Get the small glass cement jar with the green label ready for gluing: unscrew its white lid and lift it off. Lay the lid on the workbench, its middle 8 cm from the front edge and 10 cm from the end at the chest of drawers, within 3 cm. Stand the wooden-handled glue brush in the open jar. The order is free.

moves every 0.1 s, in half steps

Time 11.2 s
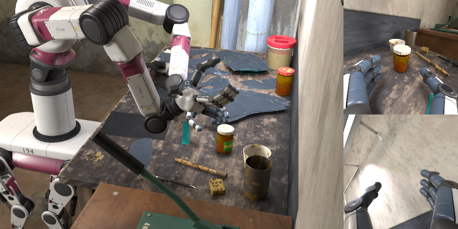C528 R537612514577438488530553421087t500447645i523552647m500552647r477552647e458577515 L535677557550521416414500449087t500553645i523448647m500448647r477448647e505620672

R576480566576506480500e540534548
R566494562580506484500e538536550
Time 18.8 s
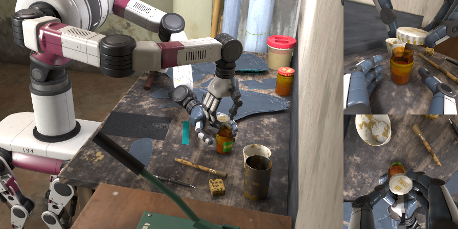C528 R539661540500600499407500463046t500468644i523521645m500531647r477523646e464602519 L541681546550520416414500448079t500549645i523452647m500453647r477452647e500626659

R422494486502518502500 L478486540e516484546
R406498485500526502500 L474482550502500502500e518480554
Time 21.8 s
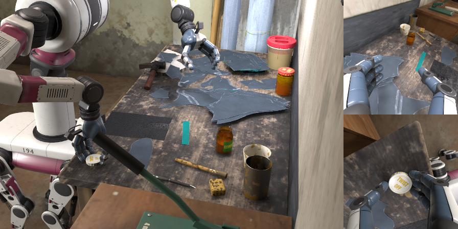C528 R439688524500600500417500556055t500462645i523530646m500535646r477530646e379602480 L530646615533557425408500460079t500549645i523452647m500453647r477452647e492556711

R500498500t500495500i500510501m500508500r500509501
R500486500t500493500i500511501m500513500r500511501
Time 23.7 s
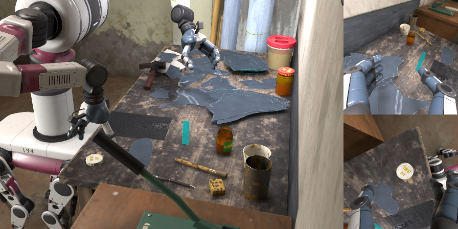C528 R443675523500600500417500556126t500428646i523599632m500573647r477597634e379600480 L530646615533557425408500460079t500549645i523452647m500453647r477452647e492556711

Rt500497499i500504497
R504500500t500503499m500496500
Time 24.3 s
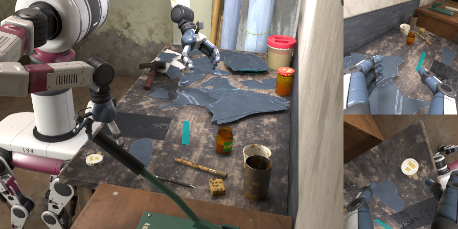C528 R450673523500600501422499562107t500436645i523603629m500561647r477602629e385601479 L530646615533557425408500460079t500549645i523452647m500453647r477452647e492556711

R554492498502534498500t500506500m500488500
R556494498502536498500t500506500m500487500e542512500
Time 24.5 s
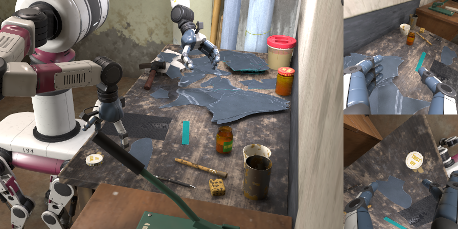C528 R455672523500600501430499572097t500440645i523603629m500554646r477602629e390601479 L530646615533557425408500460079t500549645i523452647m500453647r477452647e492556711

R556496496502536498500t500507500m500487497
R554498498504536498500t500508500m500488492
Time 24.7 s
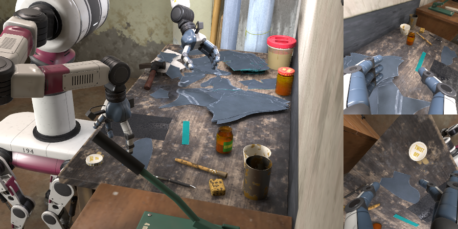C528 R461672522500600502441499580085t500443645i523603629m500546646r477602629e394603479 L530646615533557425408500460079t500549645i523452647m500453647r477452647e492556711

R556496498504536498500t500508499m500486485
R556496498502536500500t500509499m500488487
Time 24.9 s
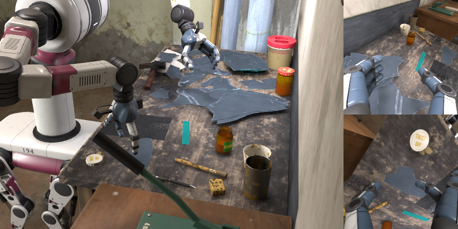C528 R468671522501600504452498588072t500447645i523603629m500537639r477602629e399603479 L530646615533557425408500460079t500549645i523452647m500453647r477452647e492556711

R556498498502538500500t500509497m500489492
R556500496502538498500t500510493m500490497
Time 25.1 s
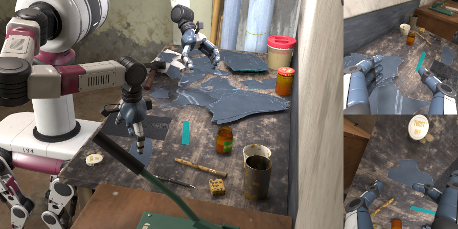C528 R474671522501600504465496594060t500452644i523603629m500530631r477602629e404604480 L530646615533557425408500460079t500549645i523452647m500453647r477452647e492556711

R556500496504536498500t500510490m500494499
R556500498504536500500t500512487m500495500
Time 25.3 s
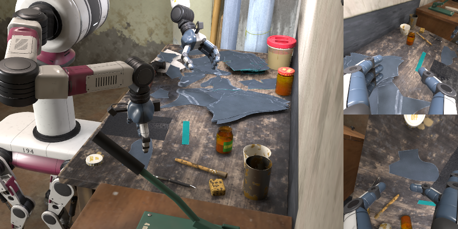C528 R480671521503600505478495598047t500459639i523603629m500525631r477602629e408604481 L530646615533557425408500460079t500549645i523452647m500453647r477452647e492556711

R556500498504536500500t500511489m500495500
R556502498502536500500t500509493m500496500
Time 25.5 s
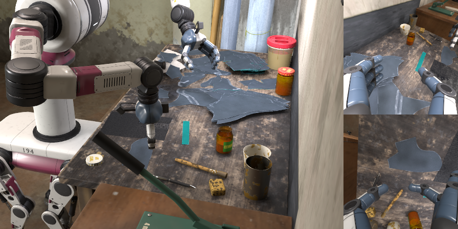C528 R486671521503600507492494599038t500467631i523603629m500522631r477602629e413605482 L530646615533557425408500460079t500549645i523452647m500453647r477452647e492556711

R556502498502536500500t500507498e540512514
R556504498504536500500t500506500
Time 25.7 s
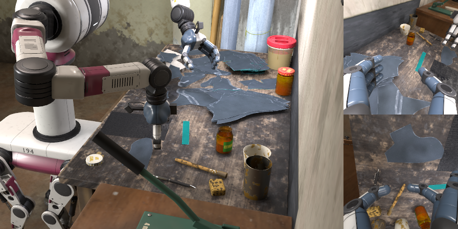C528 R492671521503600507506493600031t500471628i523603629m500520630r477602629e418606484 L530646615533557425408500460079t500549645i523452647m500453647r477452647e492556711

R556506496504536500500
R554506496504536500500t500505499i500499501m500496498r500499500
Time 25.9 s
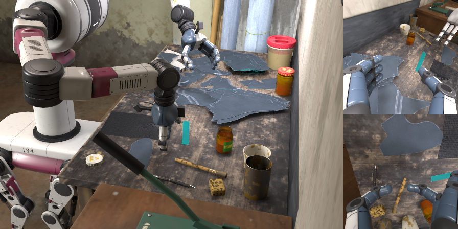C528 R498672520504600508519491598028t500474629i523603629m500520630r477602629e423607485 L530646615533557425408500460079t500549645i523452647m500453647r477452647e492556711

R554508498504536500500t500503500i500500499m500500501r500500499
R556512498504536500500t500502499i500499500m500495498r500499500
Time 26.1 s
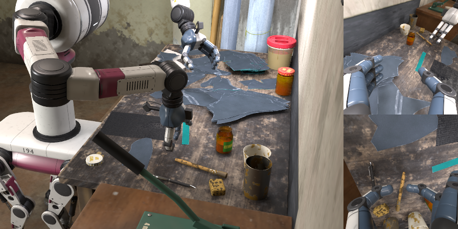C528 R504673520505599510533489594024t500476628i523602630m500518630r477600632e427607487 L530646615533557425408500460079t500549645i523452647m500453647r477452647e492556711

R558520498502532500500t500506498i500497503m500491496r500499501
R556526498502526500500t500502500i500504496m500502500r500504496
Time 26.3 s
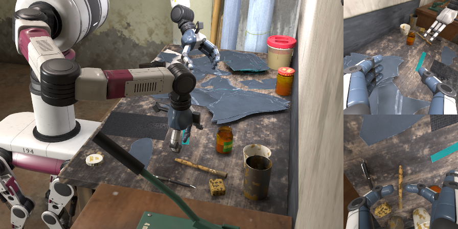C528 R510675519505599510544488589020t500478628i523599633m500515629r477598633e432608490 L530646615533557425408500460079t500549645i523452647m500453647r477452647e492556711

R544530498502514500500i500504496m500505502r500504496
R530530498
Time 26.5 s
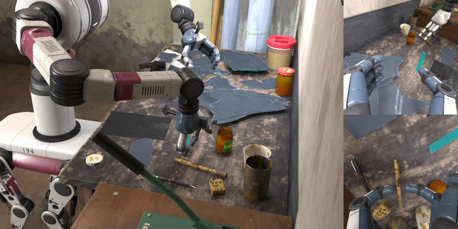C528 R516678519505599511550488586020t500479628i523601630m500517629r477598633e436610493 L530646615533557425408500460079t500549645i523452647m500453647r477452647e492556711

R514518498498500498500t500499501r500502498
R504506500r500505496
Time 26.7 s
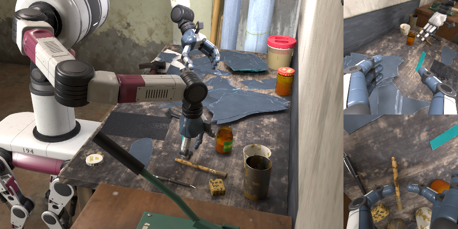C528 R517680519505599511550488586023t500479629i523602629m500520630r477597634e438611494 L530646615533557425408500460079t500549645i523452647m500453647r477452647e492556711

hold
hold
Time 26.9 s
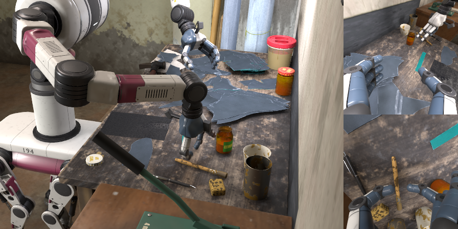C528 R517680519506599510550488586024t500478629i523602629m500520631r477600632e438611494 L530646615533557425408500460079t500549645i523452647m500453647r477452647e492556711

R498518498t500501500m500499500
R496536498
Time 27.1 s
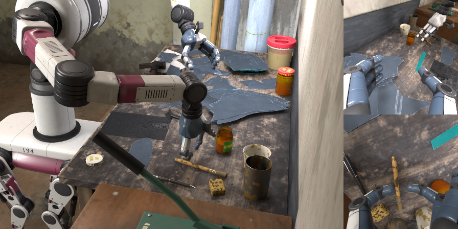C528 R517682519506599510550488586024t500478629i523602629m500520631r477601630e437611494 L530646615533557425408500460079t500549645i523452647m500453647r477452647e492556711

R494544498
R494542498
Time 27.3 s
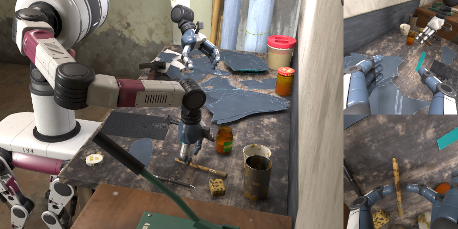C528 R517687519506599510550488586022t500479629i523602629m500519630r477602630e437613494 L530646615533557425408500460079t500549645i523452647m500453647r477452647e492556711

R494534498e496522502
R496526498
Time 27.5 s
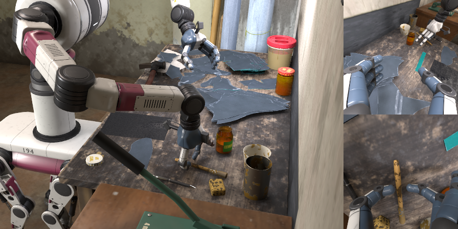C528 R516690519506599510550488586022t500479629i523602629m500519630r477602630e437616494 L530646615533557425408500460079t500549645i523452647m500453647r477452647e492556711

R498514498
hold
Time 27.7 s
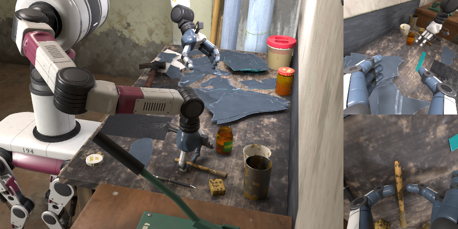C528 R516692518506599510550488586022t500480628i523602629m500519630r477602630e437617495 L530646615533557425408500460079t500549645i523452647m500453647r477452647e492556711

hold
Rt500503500m500496500
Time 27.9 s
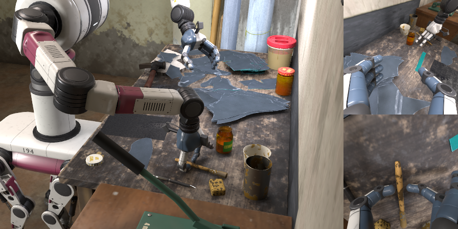C528 R516692518506599510550488586021t500480628i523602629m500519630r477602630e437617495 L530646615533557425408500460079t500549645i523452647m500453647r477452647e492556711

Rm500495500
Rt500503501m500495500
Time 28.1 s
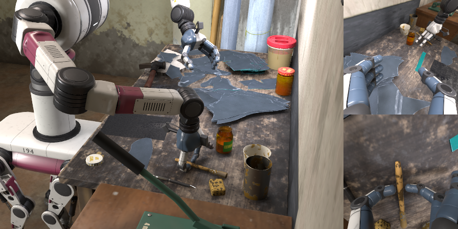C528 R516692518506599510550488586016t500482628i523602629m500516630r477602630e437617495 L530646615533557425408500460079t500549645i523452647m500453647r477452647e492556711

Rt500503501m500495500
Rt500503501m500495500
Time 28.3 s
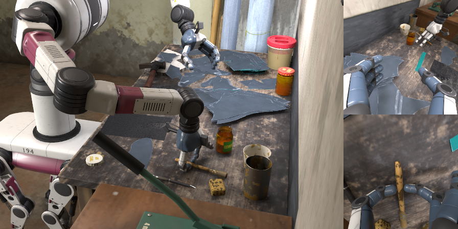C528 R516692518506599510550488586012t500483628i523602629m500513631r477602630e437617495 L530646615533557425408500460079t500549645i523452647m500453647r477452647e492556711

Rt500503501m500495500
Rt500503500m500495500
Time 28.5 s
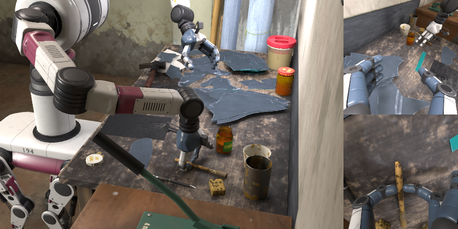C528 R516692518506599510550488586009t500485629i523602629m500511631r477602630e437617495 L530646615533557425408500460079t500549645i523452647m500453647r477452647e492556711

Rt500500499m500498499
Rt500502498i500497503m500494496r500499501
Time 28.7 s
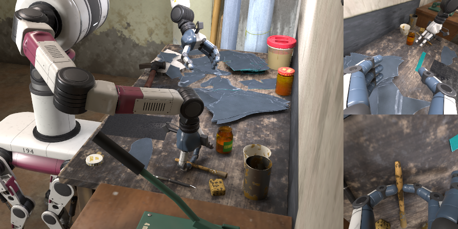C528 R516692518506599510550488586008t500485628i523602629m500511631r477602630e437617495 L530646615533557425408500460079t500549645i523452647m500453647r477452647e492556711

Rt500505497i500494505m500490493r500495504
R500500500t500506497i500494505m500489493r500492506
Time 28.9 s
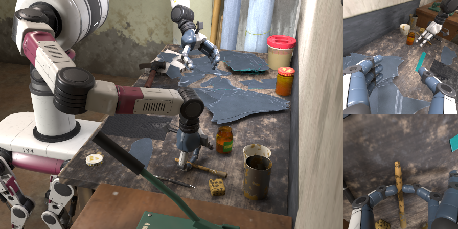C528 R516692518506599510550488586007t500485628i523599632m500509629r477599633e437617495 L530646615533557425408500460079t500549645i523452647m500453647r477452647e492556711

R500494500t500507497i500494505m500489494r500493506
R500486500i500494505r500494505
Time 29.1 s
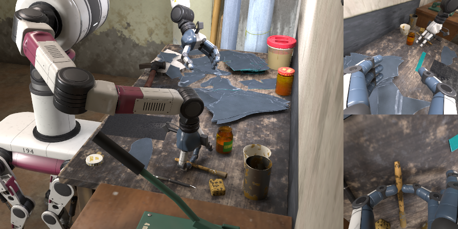C528 R516691518506599510550488586006t500485628i523596635m500509629r477594636e437616494 L530646615533557425408500460079t500549645i523452647m500453647r477452647e492556711

R502478500t500507497i500493505r500493504
R500476500i500493504
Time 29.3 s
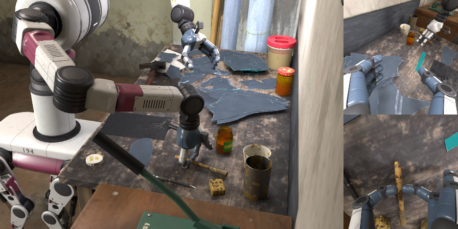C528 R516689518506599510550488586006t500485628i523592638m500509630r477589640e437615494 L530646615533557425408500460079t500549645i523452647m500453647r477452647e492556711

R500468500i500493504r500497502
R500460500t500507496i500493504m500489494
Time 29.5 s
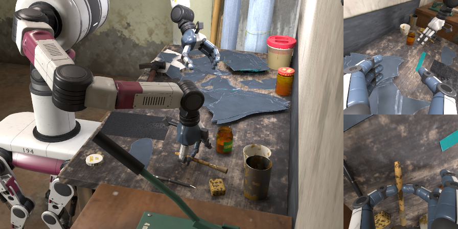C528 R516685518506599510550488586006t500486628i523588640m500509630r477585642e436614494 L530646615533557425408500460079t500549645i523452647m500453647r477452647e492556711

R500462500i500493504
R500470502i500493504
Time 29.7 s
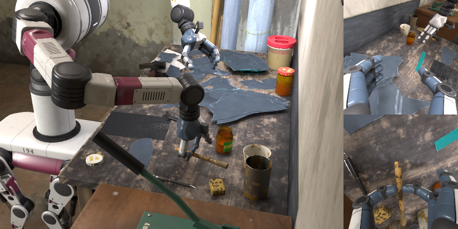C528 R516681518506599510550488586006t500486628i523583642m500509630r477586642e436612493 L530646615533557425408500460079t500549645i523452647m500453647r477452647e492556711

R502482500i500494503
R500494500
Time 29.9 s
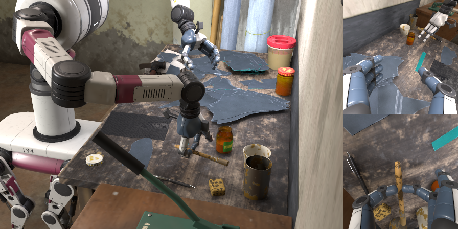C528 R516680518506599510550488586006t500486628i523580644m500509630r477587642e436611493 L530646615533557425408500460079t500549645i523452647m500453647r477452647e492556711

hold
hold
R500482500
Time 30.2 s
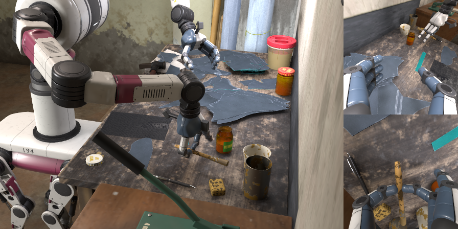C528 R516680518506599510550488586006t500486628i523579645m500509630r477587642e436611493 L530646615533557425408500460079t500549645i523452647m500453647r477452647e492556711

R502460500500498500500
R504438502496488494500
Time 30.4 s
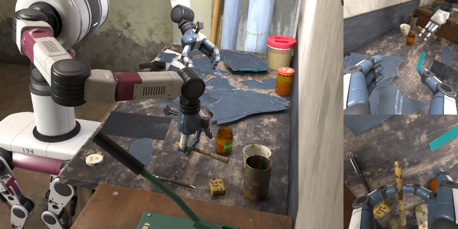C528 R516675518506599510549488586006t500486628i523579645m500509630r477587642e436609492 L530646615533557425408500460079t500549645i523452647m500453647r477452647e492556711

R502426504490474488500
R502428502484460484500
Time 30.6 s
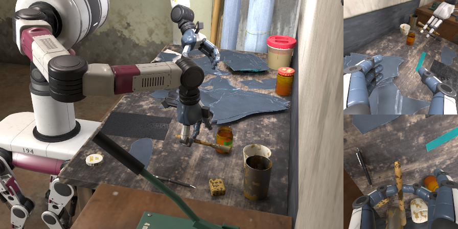C528 R516668519510599507541489591006t500486628i523579645m500509630r477587642e435606491 L530646615533557425408500460079t500549645i523452647m500453647r477452647e492556711

R502436502478450480500
R502442504474448480500e482480488
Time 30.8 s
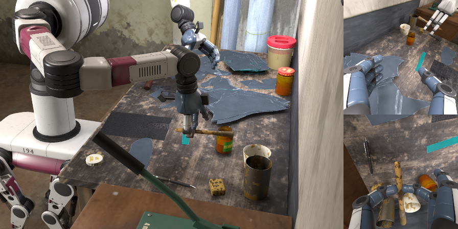C528 R517660519516599502523494597006t500486628i523579645m500509630r477587642e433602490 L530646615533557425408500460079t500549645i523452647m500453647r477452647e492556711

R500442504472446482500
R500442504470446484500
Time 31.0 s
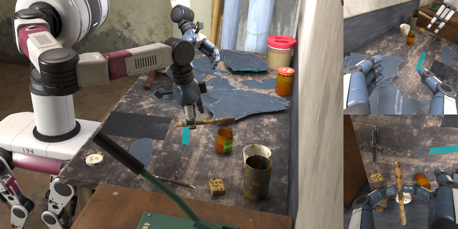C528 R517654519523597495503504600006t500486628i523579645m500509630r477587642e431600489 L530646615533557425408500460079t500549645i523452647m500453647r477452647e492556711

R502444504468448484500
R502444504466450486500
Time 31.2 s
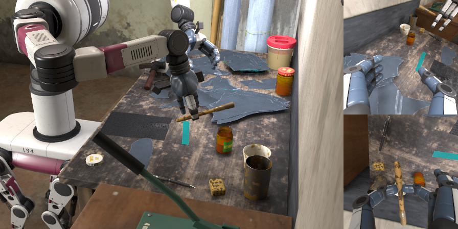C528 R517648519531595489484517597006t500486628i523579645m500509630r477587642e430597488 L530646615533557425408500460079t500549645i523452647m500453647r477452647e492556711

R502444502464450488500
R502444504462452490500
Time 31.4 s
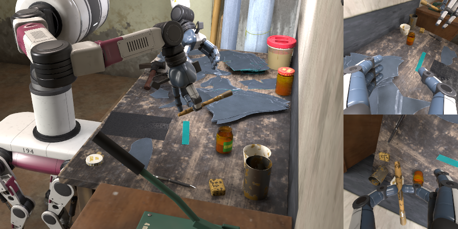C528 R518642519538591483467530589006t500486628i523579645m500509630r477587642e428595487 L530646615533557425408500460079t500549645i523452647m500453647r477452647e492556711

R502444504460454492500
R504444506458454494500
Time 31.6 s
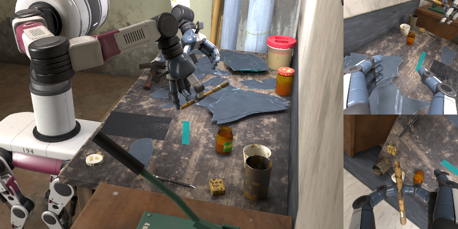C528 R518635520544587477453544577006t500486628i523579645m500509630r477587641e428592487 L530646615533557425408500460079t500549645i523452647m500453647r477452647e492556711

R506444506456454496500
R510444508454456498500e508480506
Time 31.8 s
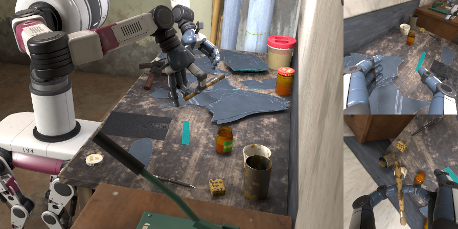C528 R519629520550582471442556559006t500486628i523579645m500509630r477587641e428589488 L530646615533557425408500460079t500549645i523452647m500453647r477452647e492556711

R514446510452458498500
R520450512452462500500
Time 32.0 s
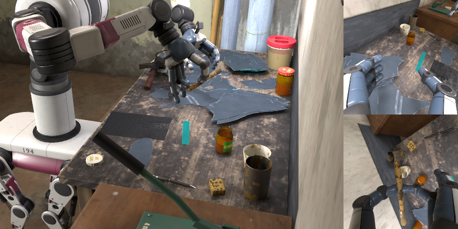C528 R520623521555576465434565538006t500486628i523579645m500509630r477587641e429587488 L530646615533557425408500460079t500549645i523452647m500453647r477452647e492556711

R524454514450464502500
R532460520448464502500
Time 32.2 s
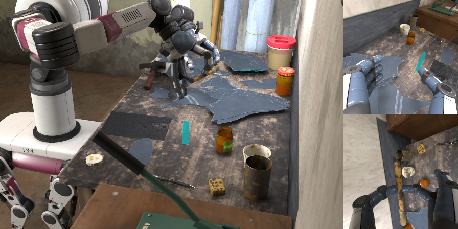C528 R523618522560569460430570516006t500486628i523579645m500509630r477587641e432583490 L530646615533557425408500460079t500549645i523452647m500453647r477452647e492556711

R538470522448466504500
R544482526446468506500
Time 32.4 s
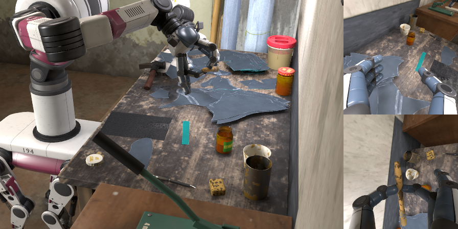C528 R527614525564562455428569493006t500486628i523579645m500509630r477587641e435581493 L530646615533557425408500460079t500549645i523452647m500453647r477452647e492556711

R548494528444470506500
R550506528444472506500
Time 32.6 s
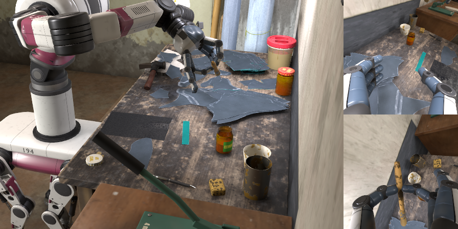C528 R532613527568554450428563470006t500486628i523579645m500509630r477587641e440578497 L530646615533557425408500460079t500549645i523452647m500453647r477452647e492556711

R548518526444474508500
R544528524442478510500
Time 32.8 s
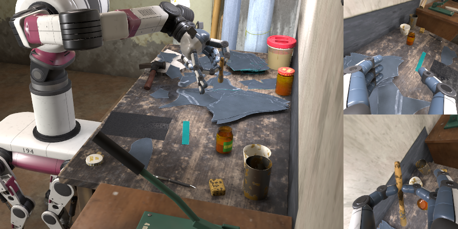C528 R538615530571545446430552451006t500486628i523579645m500509630r477587641e445578501 L530646615533557425408500460079t500549645i523452647m500453647r477452647e492556711

R540536524442480512500
R534544520442482512500e546512544
